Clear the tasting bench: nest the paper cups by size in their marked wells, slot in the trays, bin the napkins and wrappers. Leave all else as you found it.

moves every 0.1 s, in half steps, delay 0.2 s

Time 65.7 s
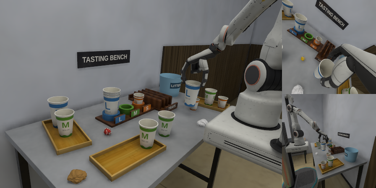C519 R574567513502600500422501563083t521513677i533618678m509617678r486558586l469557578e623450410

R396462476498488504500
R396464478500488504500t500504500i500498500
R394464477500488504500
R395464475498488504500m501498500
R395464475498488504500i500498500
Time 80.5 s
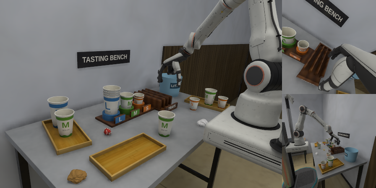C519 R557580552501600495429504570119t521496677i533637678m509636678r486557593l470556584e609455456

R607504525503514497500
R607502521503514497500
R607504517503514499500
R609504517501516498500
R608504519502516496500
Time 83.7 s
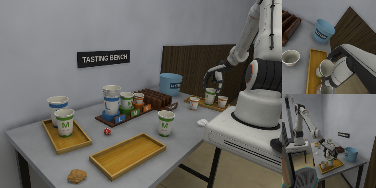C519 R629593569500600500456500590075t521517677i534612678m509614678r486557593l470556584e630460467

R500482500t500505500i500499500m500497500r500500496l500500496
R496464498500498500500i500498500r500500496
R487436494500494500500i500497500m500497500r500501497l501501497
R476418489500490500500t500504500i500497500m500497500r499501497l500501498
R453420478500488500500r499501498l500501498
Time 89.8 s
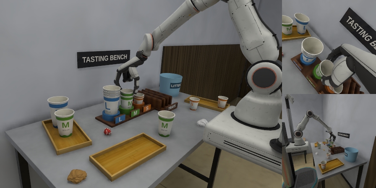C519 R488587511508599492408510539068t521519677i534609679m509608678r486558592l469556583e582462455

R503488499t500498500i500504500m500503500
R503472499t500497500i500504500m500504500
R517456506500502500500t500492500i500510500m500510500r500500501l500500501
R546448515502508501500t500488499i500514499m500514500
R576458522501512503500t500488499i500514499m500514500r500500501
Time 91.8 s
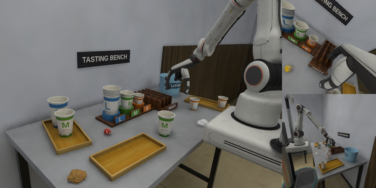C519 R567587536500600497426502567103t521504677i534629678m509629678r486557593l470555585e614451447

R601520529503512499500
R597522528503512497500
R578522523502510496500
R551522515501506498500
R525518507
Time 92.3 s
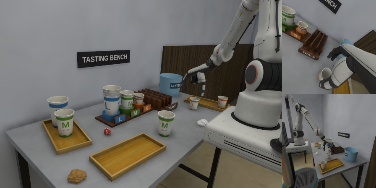C519 R593593544499600500434500575103t521504677i534629678m509629678r486557593l470555585e619453453

R508508502
hold
hold
hold
hold
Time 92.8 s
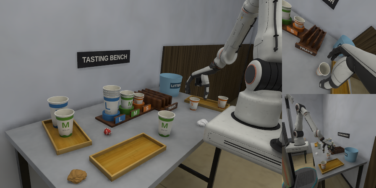C519 R596595545499600500434500575103t521504677i534629678m509629678r486557593l470555585e620454456

R499500497
R497500497
hold
hold
hold
R497516501t501503500i500496500m500494500
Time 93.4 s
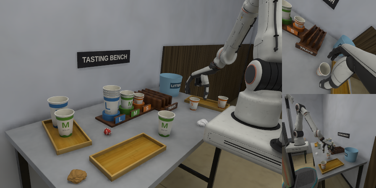C519 R596595545500600500434500575103t521504677i534629678m509629678r486557593l470555585e620454455

R497534503t501509500i500490500m500489500
R497540501t500510500i500489500m500488500
R500532500t500509500i500489500m500488500
R501518498t500509500i500489500m500488500
Rt500509500i500488500m500488500
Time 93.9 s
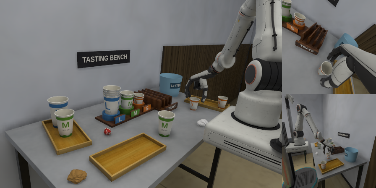C519 R596603546500600499434500575077t521515677i534615678m509613678r486557593l470555585e620457462

R499498497t500509500i500494500m500495500
Rt500509500i500494500m500496500
Rt500500499i500497499
R500496500t500500499i500496499m500496499r500500497l500501497
R500484500t500502499i500496499m500495499r500500496l501500496
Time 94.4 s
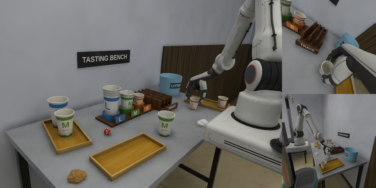C519 R595603545500600500434500575057t521525677i534604678m509604678r486557593l470555585e620457463

R498466499t500504500i500497500m500497500r500500496l501501496
R491438496500498500500r499501496l500501497
R478420494500494500500
R453422492500490500500l500501498
R428438489498490499500
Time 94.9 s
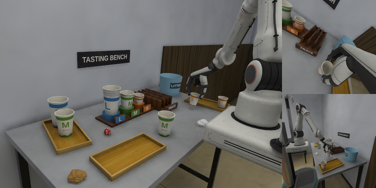C519 R592589545500600501432499573055t521524677i534602678m509601678r486558587l469557579e619453453

R410456485498490499500
R404470484500490500500t500505500i500497500m500497500r500500499
R401480485500490500500
R398484483499490502500
R400486482499490502500
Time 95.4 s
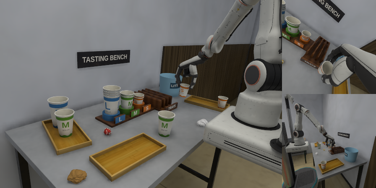C519 R570580541501600500426501567054t521525677i534601678m509601679r486558586l469557578e615451445

R402486483501490503500t500503499m500498499
R402486483501490503500t500502500r500500501l501499501
R400486482501490503500t500501500i500499500r500500502l501499502
R398486482500490504500t501503500
R400486482500490504500
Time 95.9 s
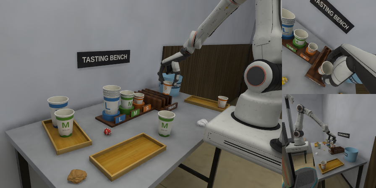C519 R542577537501600500420501560054t521524677i534600678m509600678r486558587l470557579e608452446

R399486484499492502500t501504500i499497500m500497500
R399486484499492502500
R402488483501490503500t500503500i500498500m500498500r500500501
R413492484501490503500l500500501
R435502488t499503499r500500502l500500502
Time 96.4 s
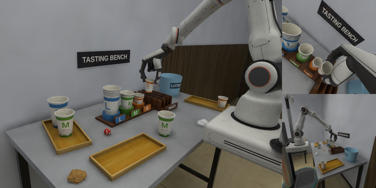C519 R515574532501600500415501553053t522525677i533599678m509599678r486558588l470556580e599455450

R463510494t499502499
R488508497
R498500499t500502500r500500501l501499501
R503498499501498503500
hold
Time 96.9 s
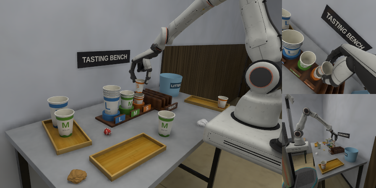C519 R505575530501600500414501551053t521525677i534599678m509599678r486558590l470556582e594457453

Rr500500501
hold
Rl500500501
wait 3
R502508501497500497500
R503522503494500493500
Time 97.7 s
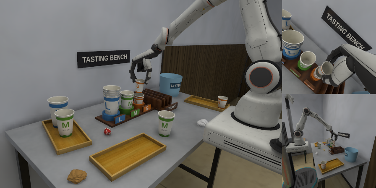C519 R505575530500600500414500550053t521525677i534599678m509599678r486558592l469555583e594457453

R500542504493500490500
R498554504493500490500
R499554502496500494500
R502542501
R503530499
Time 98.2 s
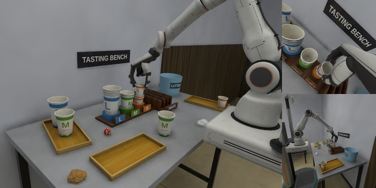C519 R505586531507600494414509550053t521525677i534599678m509599678r486558592l469555583e588461459

R503520499
R501510498
hold
hold
hold
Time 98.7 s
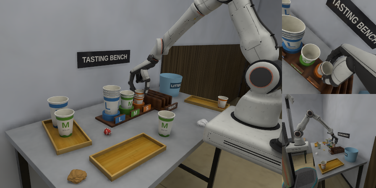C519 R505592531508600495414509550053t521525677i534599678m509599678r486558592l469555583e587463461

R503498499
Ri500500499
R503502499t500501500i500500499m500499500
Rt500499500i500501500m500501500
Rt500498500i500501501m500502500
R501492498t500498500i500502501m500503500
R501476498t500497500i500503500m500503500
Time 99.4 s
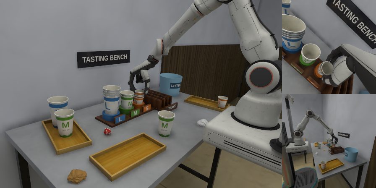C519 R505592531507600495414509550054t521524677i534600678m509599678r486558592l469555583e586463461

R506460501500502500500t500495500i500507500m500507500
R535450505500508500500t500491500i500513500m500513500r500500501l500500501
R567450511500512500500t500487500i500516500m500517500
R594464517501514503500t500485500i500517500m500517500r500500501
R607486517499516502500t500487499i500514499m500514499
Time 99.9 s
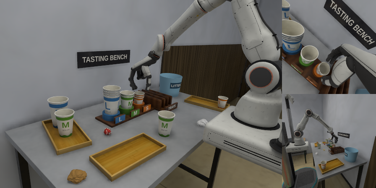C519 R510584532507600495416509553074t521516677i534612679m509612679r486558593l469555584e593458456

R611502516500516500500t500494499
R612508519501516498500t500499500l501500500
R615510518501516498500t500502500r500499501
R613510517501514498500
R613512517501514498500
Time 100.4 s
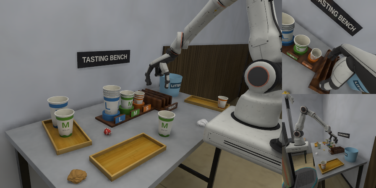C519 R538582537504600495425506565105t521502676i534628678m509629678r486558593l470555584e605453450

R611512516501516498500
R613512517501516498500
R613510517501516498500
R613512517501516498500
R613512517503516499500
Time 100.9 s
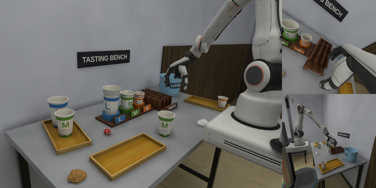C519 R570584543502600496436504576103t521504676i534629678m509629678r486557594l470555584e613452448

R611512516503516499500
R610510516501516498500
R611510516501516498500
R610510516501516498500
R610512516501516498500
